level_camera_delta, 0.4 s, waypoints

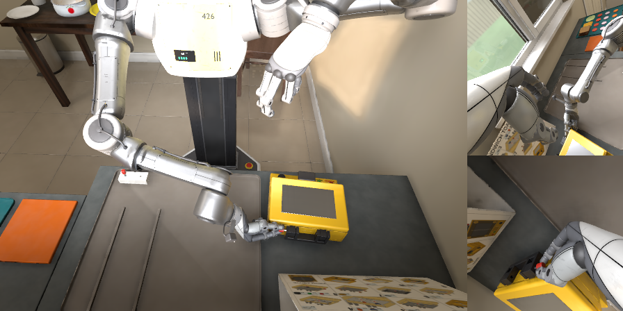R 129 774 357, 99 12 10, -12 99 -6, 1, tips 16 38 134, 17 62 135, 7 49 68, -11 47 60. L 94 371 460, 0 100 1, 68 -1 74, 65, tips 12 -10 133, 26 -91 135, 7 -91 135, -11 -43 71. Base. Camera 836, 0 77 64, 100 0 0

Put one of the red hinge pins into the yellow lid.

R501501501500514497499t508517494i503485494m500500500r500500500 L500500500t500500500i500500500m500500500r500500500 B500500500
